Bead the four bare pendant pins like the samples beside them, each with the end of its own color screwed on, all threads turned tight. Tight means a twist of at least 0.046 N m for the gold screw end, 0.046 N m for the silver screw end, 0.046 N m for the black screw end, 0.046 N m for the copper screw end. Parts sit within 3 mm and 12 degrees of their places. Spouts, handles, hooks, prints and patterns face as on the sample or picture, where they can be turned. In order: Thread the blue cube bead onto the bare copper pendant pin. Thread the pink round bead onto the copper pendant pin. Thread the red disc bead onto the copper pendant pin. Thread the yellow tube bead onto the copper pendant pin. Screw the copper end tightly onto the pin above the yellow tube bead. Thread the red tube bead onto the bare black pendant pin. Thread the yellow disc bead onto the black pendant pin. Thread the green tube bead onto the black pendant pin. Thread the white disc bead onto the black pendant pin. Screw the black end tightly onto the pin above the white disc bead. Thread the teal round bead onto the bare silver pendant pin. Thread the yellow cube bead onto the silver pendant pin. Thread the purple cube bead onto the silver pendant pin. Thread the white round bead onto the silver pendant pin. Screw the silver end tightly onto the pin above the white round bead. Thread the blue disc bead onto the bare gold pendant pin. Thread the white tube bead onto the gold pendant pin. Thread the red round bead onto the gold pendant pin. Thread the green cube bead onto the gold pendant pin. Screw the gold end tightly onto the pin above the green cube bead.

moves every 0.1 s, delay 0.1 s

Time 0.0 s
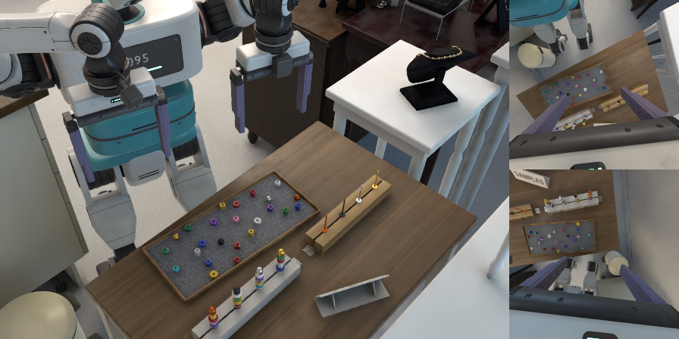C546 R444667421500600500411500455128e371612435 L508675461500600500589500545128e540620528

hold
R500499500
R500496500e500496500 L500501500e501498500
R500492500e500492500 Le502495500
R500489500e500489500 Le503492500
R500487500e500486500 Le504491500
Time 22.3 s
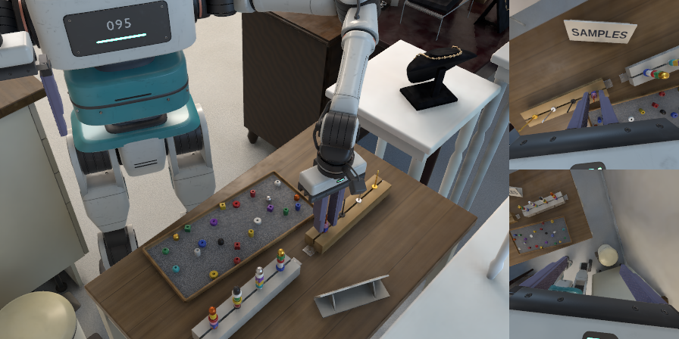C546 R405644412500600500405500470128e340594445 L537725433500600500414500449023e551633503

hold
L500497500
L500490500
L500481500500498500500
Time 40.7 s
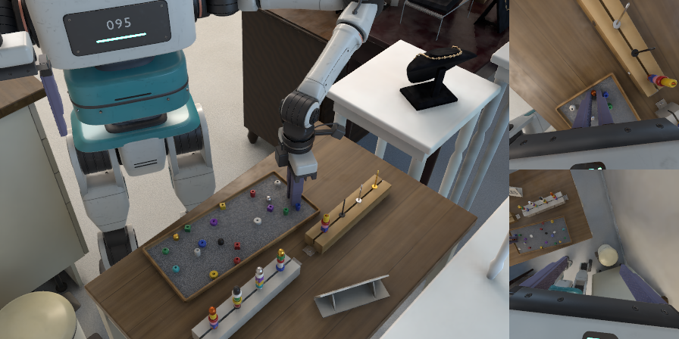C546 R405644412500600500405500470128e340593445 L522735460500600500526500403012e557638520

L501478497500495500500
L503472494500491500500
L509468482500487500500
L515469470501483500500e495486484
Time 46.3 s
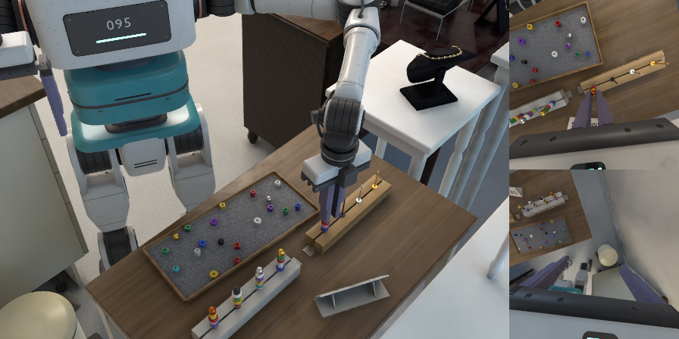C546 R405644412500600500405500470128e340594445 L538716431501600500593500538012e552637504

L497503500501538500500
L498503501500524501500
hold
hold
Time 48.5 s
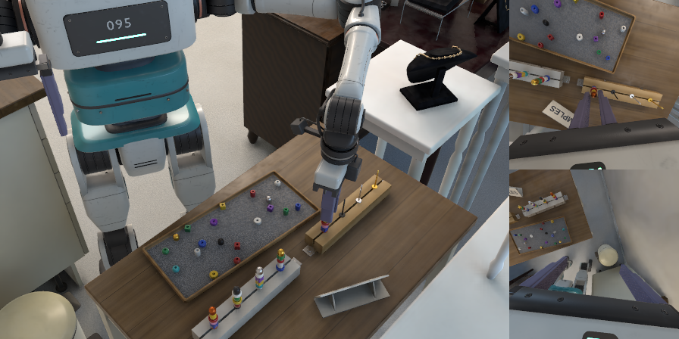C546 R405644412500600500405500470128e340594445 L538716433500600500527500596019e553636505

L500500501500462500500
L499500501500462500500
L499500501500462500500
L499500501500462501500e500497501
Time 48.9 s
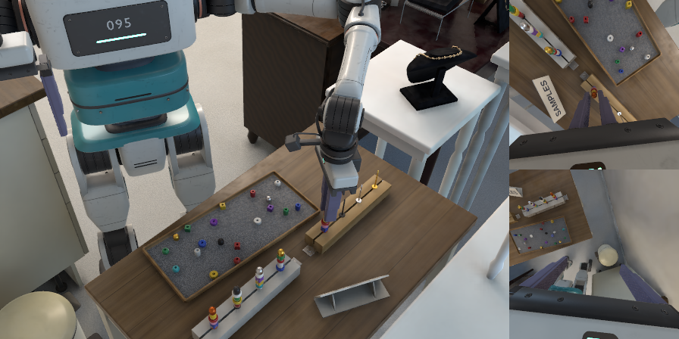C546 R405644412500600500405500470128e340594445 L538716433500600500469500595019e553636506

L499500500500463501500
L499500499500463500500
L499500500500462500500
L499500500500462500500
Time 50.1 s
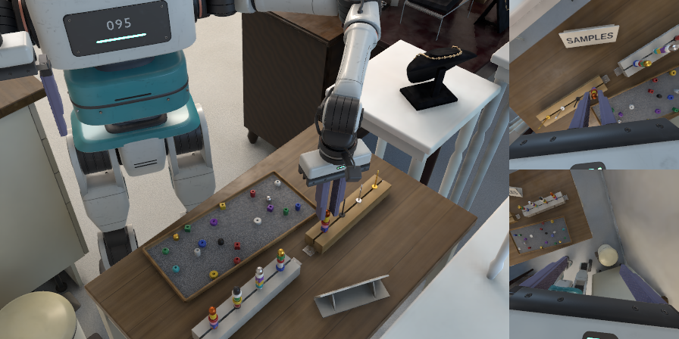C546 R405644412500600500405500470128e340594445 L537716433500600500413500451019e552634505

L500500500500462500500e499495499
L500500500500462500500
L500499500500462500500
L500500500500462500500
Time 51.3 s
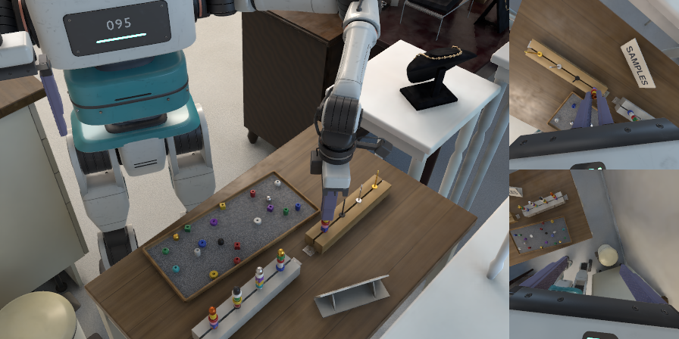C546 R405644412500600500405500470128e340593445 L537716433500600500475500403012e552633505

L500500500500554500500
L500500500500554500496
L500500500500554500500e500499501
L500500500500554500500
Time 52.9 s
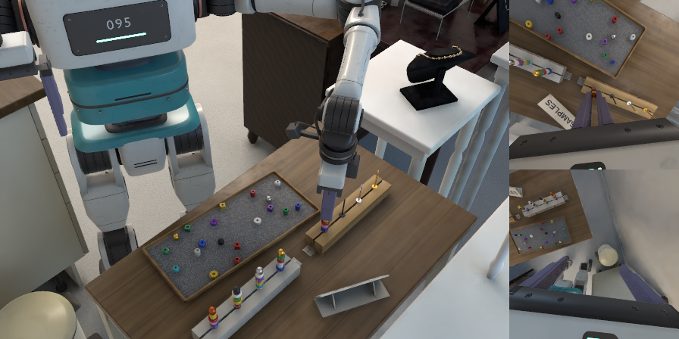C546 R405644412500600500405500470128e340593445 L537716433500600500543500590012e553637505

L500500500500554500500e500499501
L500500500500554500510
L500500500500554500507
L500500500500550500500
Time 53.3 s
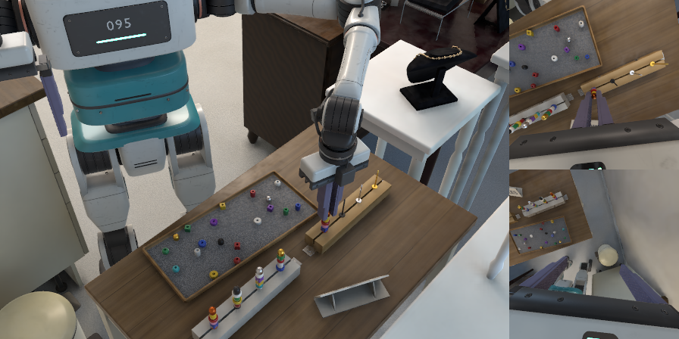C546 R405644412500600500405500470128e340594445 L537716433500600500596500529012e553637505

L500500500500531500500
hold
L500500500500501500500
hold
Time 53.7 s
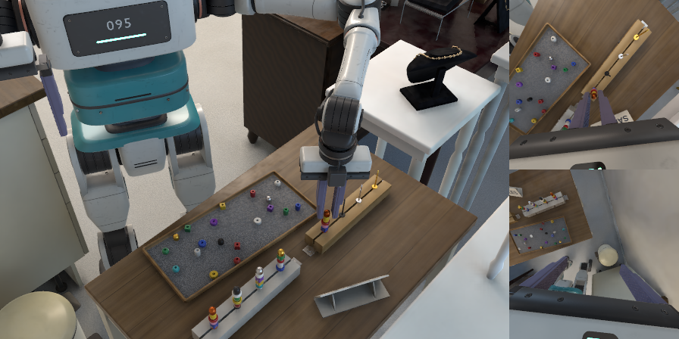C546 R405644412500600500405500470128e340594445 L537716433500600500600500502019e553638505

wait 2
L500500499500477500500
L500500499500454500500e499497498
L500500500500447500500
L500500501500446500500
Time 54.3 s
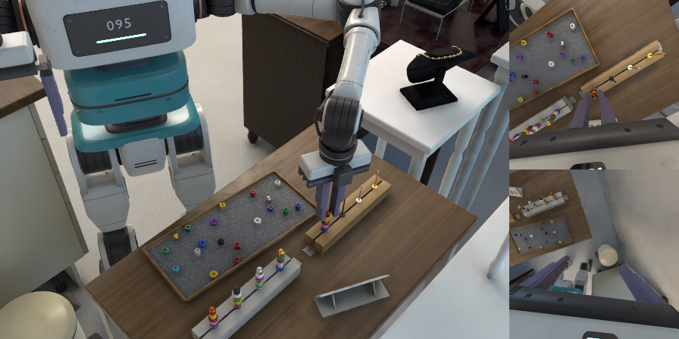C546 R405644412500600500405500470128e340594445 L537716433500600500584500554019e553637505

L500500501500446500500
L500500500500446500500e499496498
L500500500500446500500
L500500500500446500500
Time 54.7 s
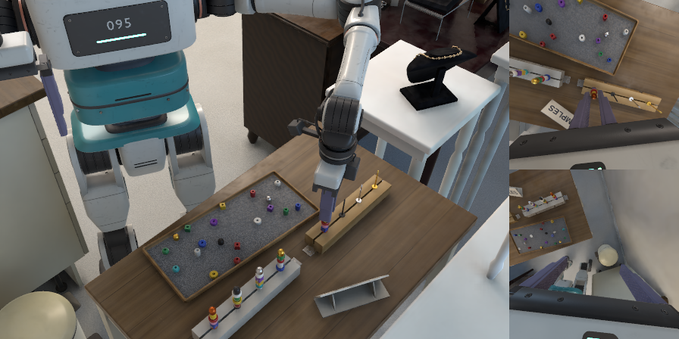C546 R405644412500600500405500470128e340594445 L537716433500600500516500599019e553636505

L500500500500446500500
L500500500500446500500
L500500499500446500500e499496499
L500500500500446500500
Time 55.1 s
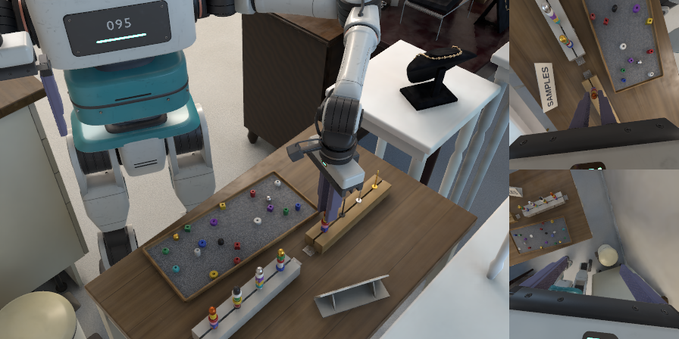C546 R405644412500600500405500470128e340594445 L537716433500600500438500578019e553636505

L500499500499446500500
L500500500500446500500
L500500500500446500500e499497498
L500500500500446500500
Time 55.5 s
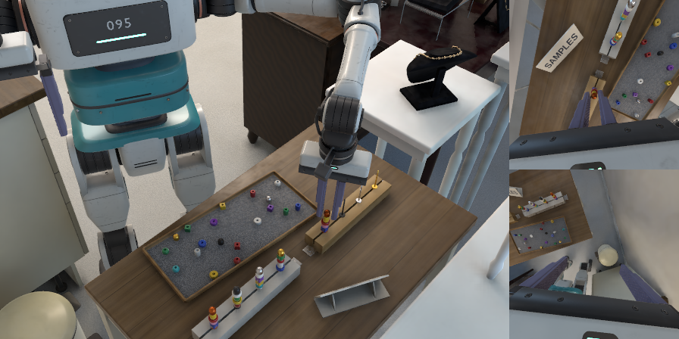C546 R405644412500600500405500470128e340594445 L537716433500600500400500507019e552635505

L500499500500446500500
L500500500500446500500
L500501500500446500500e499495499
L500501500500446500500
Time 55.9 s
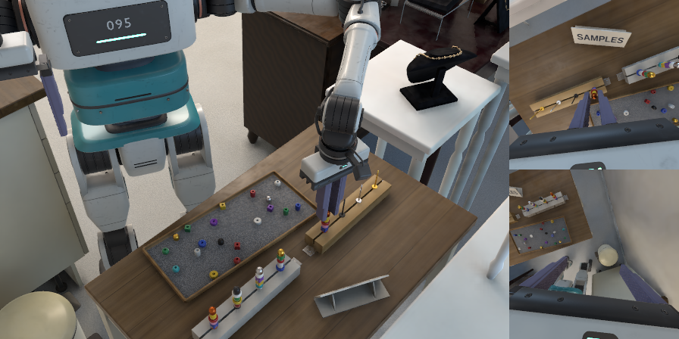C546 R405644412500600500405500470128e340594445 L537716433500600500428500431019e552634505

L499500500500446500500
L500500500500446500500
L500499500500446500500
L500499500500454500489
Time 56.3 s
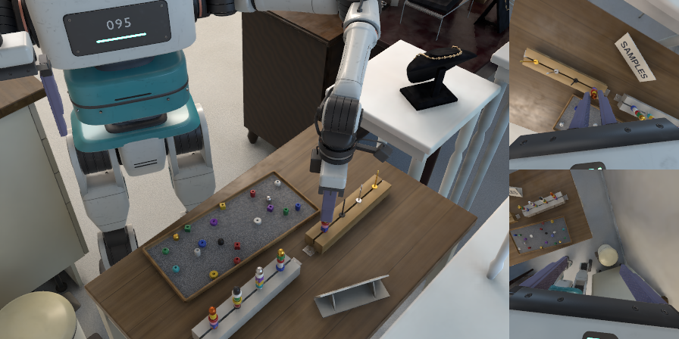C546 R405644412500600500405500470128e340593445 L537716433500600500503500400019e552633505

L500500500500492500500e499497499
L500501500500533500500
L500500500500551500500
L500500500500554500500
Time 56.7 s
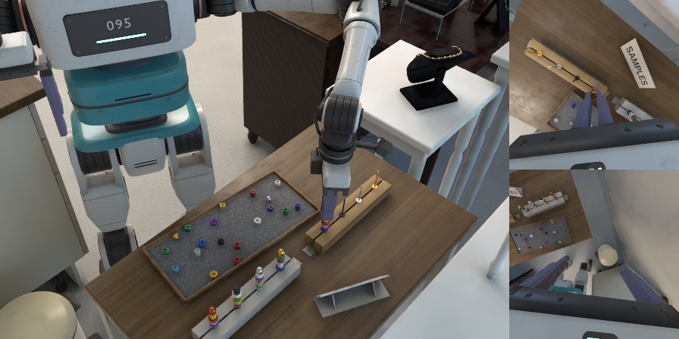C546 R405644412500600500405500470128e340594445 L537716433500600500475500403012e552633505

L500500500500554500500
L500500500500554500496e500500500
L500500500500554500500
L500500499500554500500
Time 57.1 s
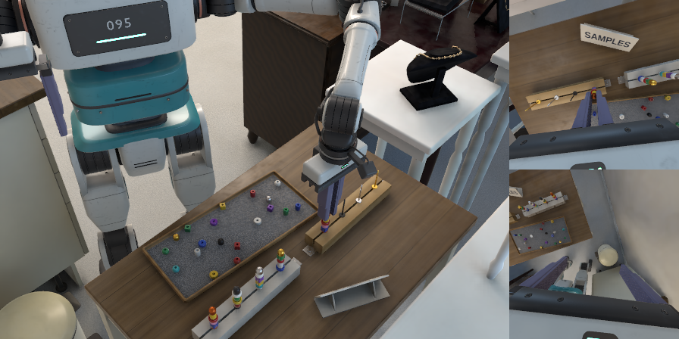C546 R405644412500600500405500470128e340594445 L537716433500600500412500453012e552634505

L500500500500554500500
L500500500500554500500
L500500500500554500500e500498501
L500500500500554500500
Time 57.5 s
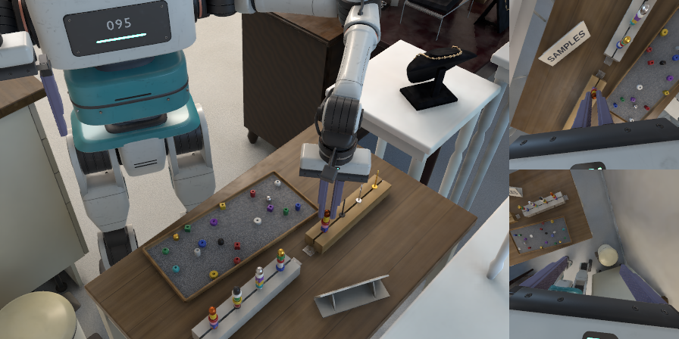C546 R405644412500600500405500470128e340594445 L537716433500600500406500534012e552635505

L500500500500554500500
L500500500500554500500
L500500500500554500500
L500500500500554500500
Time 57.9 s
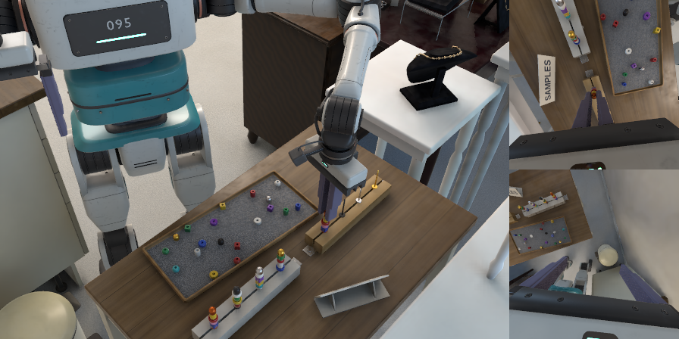C546 R405644412500600500405500470128e340594445 L537716433500600500462500592012e553636505

L500500500500554500500e500500500
L500500500500554500500
L500500500500554500500
L500500500500554500500
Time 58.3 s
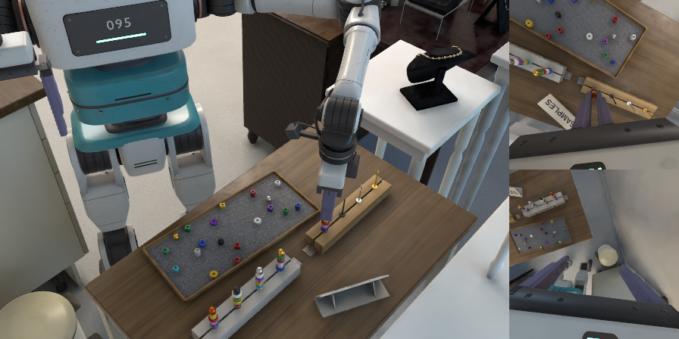C546 R405644412500600500405500470128e340593445 L537716433500600500542500591012e553637505

L500500500500554500500e500500500
L500500500500554500510
L500500500500554500507
L500500500500550500500
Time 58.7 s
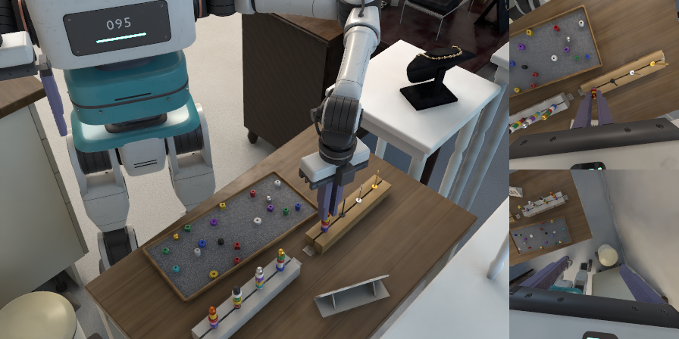C546 R405644412500600500405500470128e340593445 L537716433500600500596500529022e553637506

L500500500500531500500
L500500500500511500500
hold
hold
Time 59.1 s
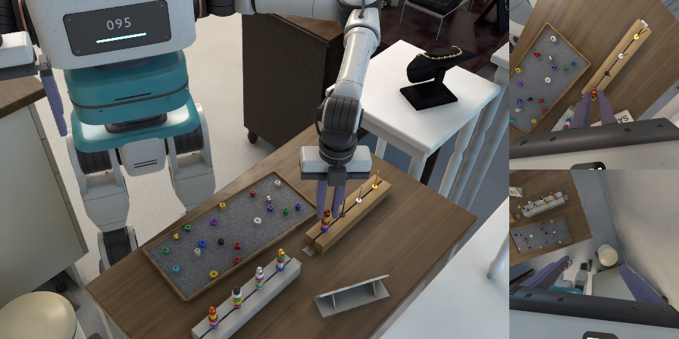C546 R405644412500600500405500470128e340593445 L537716433500600500600500502019e553638506

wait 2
L500500500500477500500e499496498
L500500500500453500500
L500499500500446500500
L500500500500446500500
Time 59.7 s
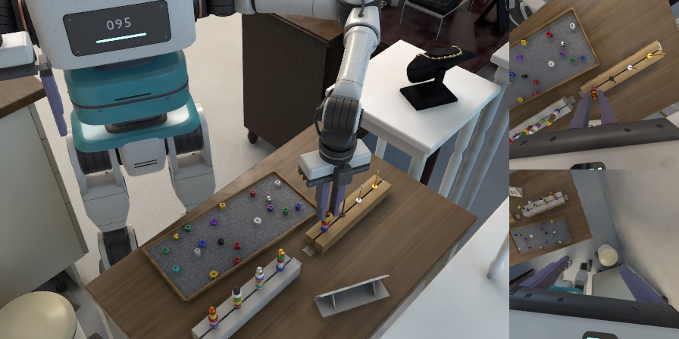C546 R405644412500600500405500470128e340594445 L537716433500600500584500555019e553637506

L500500500500446500500e499497498
L499500500500446500500
L500500500500446500500
L500500500500446500500
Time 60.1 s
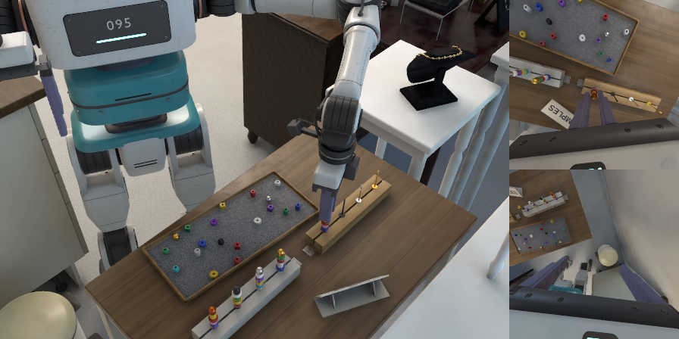C546 R405644412500600500405500470128e340594445 L537716433500600500516500599019e553636505

L500500500500446500500e500498501
L500500500500446500500
L500500499499446500500
L500500499499446500500e500497501
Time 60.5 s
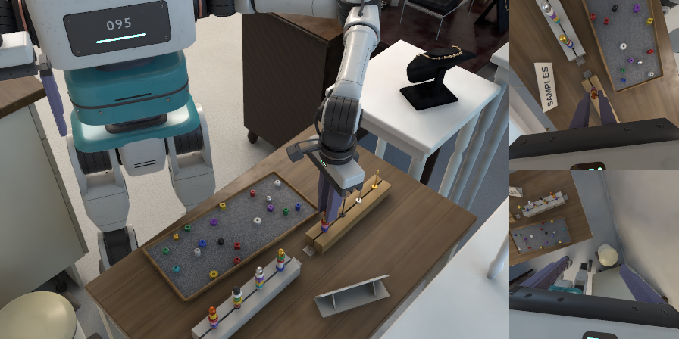C546 R405644412500600500405500470128e340594445 L537716433500600500438500578019e553636505

L500500500500446500500
L500500500500446501500
L500500500500446500500e500498501
L500500500500446500500
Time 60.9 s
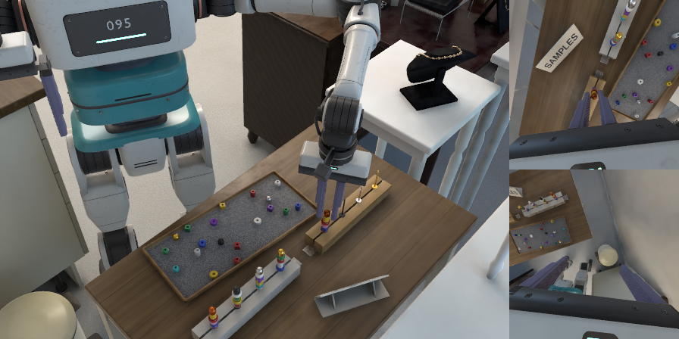C546 R405644412500600500405500470128e340594445 L537716433500600500400500506019e553635505

L499500500500447500500
L500500500500446500500e499495499
L500500500500446500500
L500500500500446500500
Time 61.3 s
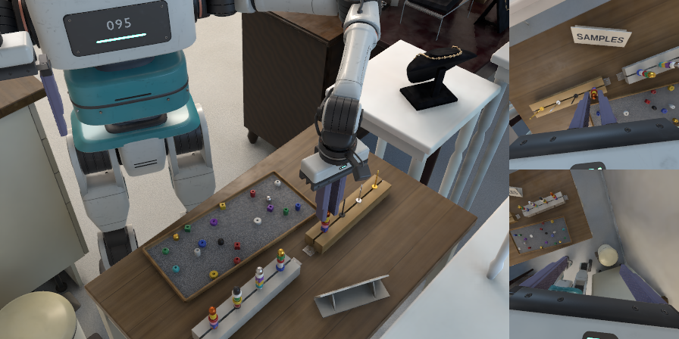C546 R405644412500600500405500470128e340594445 L537716433500600500428500431019e552633505

L500500501500446500500
L500500500500446500500
L500500500500446500500e499496499
L500500500500454500489
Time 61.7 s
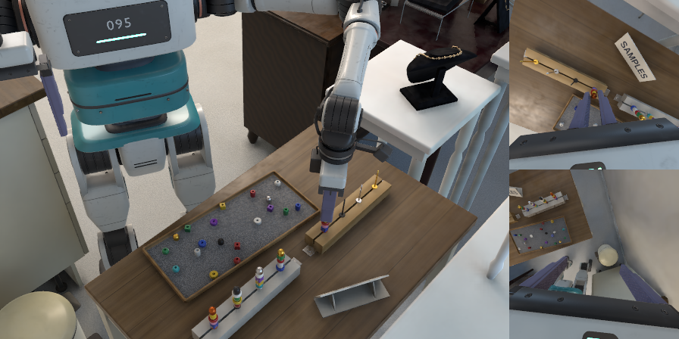C546 R405644412500600500405500470128e340594445 L537716433500600500503500400019e552633505

L500500500500492500500
L500500500500533500500
L500500500500551500500
L500500500500554500500e500500500
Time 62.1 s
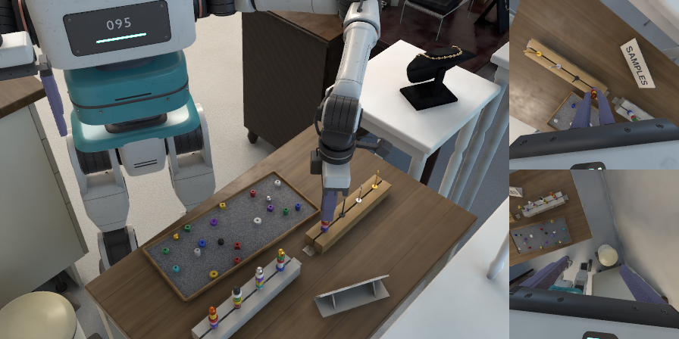C546 R405644412500600500405500470128e340594445 L537716433500600500475500403013e552634505

L500500500500554500500
L500500500500554500500
L500500499500554500496
L500500499500554500500
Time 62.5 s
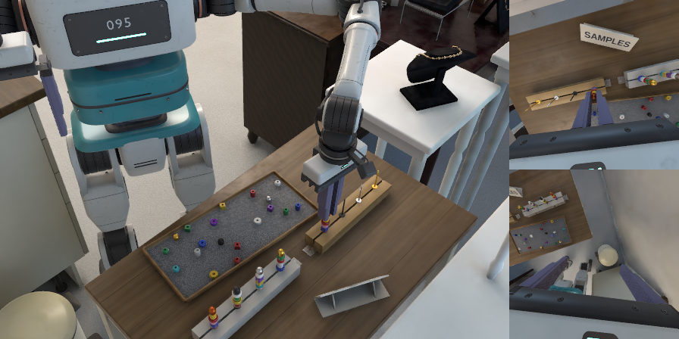C546 R405644412500600500405500470128e340593445 L537716433500600500412500453012e552634505

L500500499500554500500e500500501
L500500499499554500500
L500500499499554500500
L500500499500554500500
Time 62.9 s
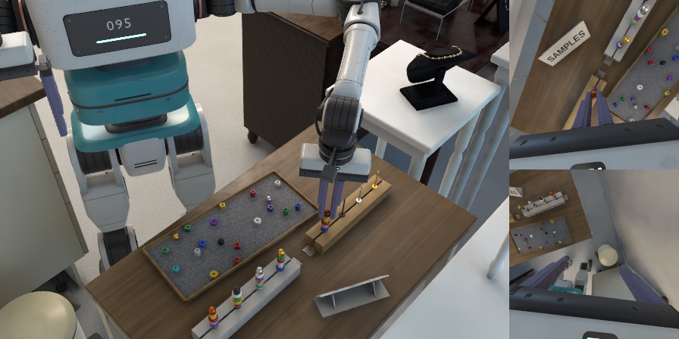C546 R405644412500600500405500470128e340594445 L537716433500600500406500534012e553635505

L500500499500554500500e500500500
L500500500500554500500
L500500500500554500500
L499500500500554500500
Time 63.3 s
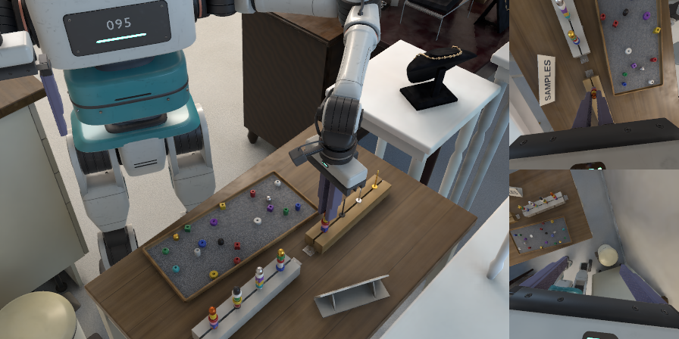C546 R405644412500600500405500470128e340594445 L537716433500600500462500592012e553636505

L499500500500554500500
L499500500500554500500e500500500
L500500500500554500500
L500500500500554500500
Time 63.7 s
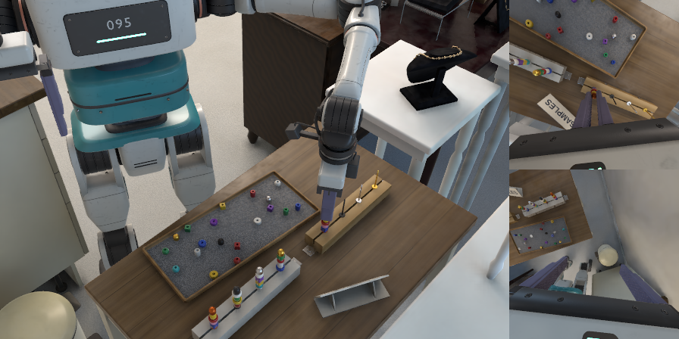C546 R405644412500600500405500470128e340593445 L537716433500600500543500590012e553637505

L500500500500554500500
L500500500500554500510e499498498
L500500500501554500507
L500500500500550500500
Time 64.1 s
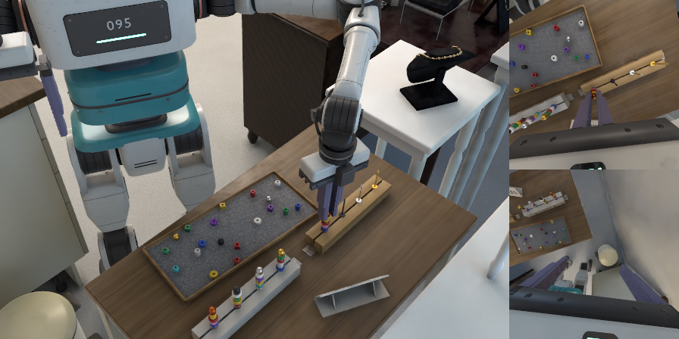C546 R405644412500600500405500470128e340594445 L537716433500600500596500529012e553637505

L500500500500531500500
hold
L500500500500502500500
L500500500500500500500
